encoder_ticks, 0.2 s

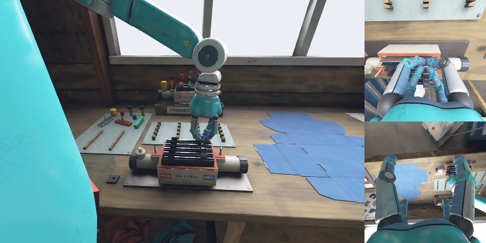R joints 112 17 -53 63 101 -115 -14, 418 29 480, 0 0 -100, 0 100 0, 126, tips 0 -73 123, 72 0 123, 0 72 123, -72 0 123. L joints 71 70 -92 112 -97 65 61, 393 321 87, -4 1 -100, 100 6 -3, 6, tips 0 9 123, 9 0 123, 0 -10 123, -10 0 122. Torso joints 510. Base. Head 53 28. Camera 132 72 326, 54 70 -47, 79 -61 0
3324,2246,1442,2765,3203,739,1883,126,0,-73,123,72,0,123,0,72,123,-72,0,123,2854,2846,1001,3319,943,2786,2742,6,0,9,123,9,0,123,0,-10,123,-10,0,122,510,0,0,2048,2646,2367

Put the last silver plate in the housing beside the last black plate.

3324,2246,1442,2765,3203,739,1883,126,0,-73,123,72,0,123,0,72,123,-72,0,123,2854,2846,1001,3319,943,2786,2742,18,0,17,123,18,0,123,0,-18,123,-19,0,122,510,0,0,2048,2646,2366
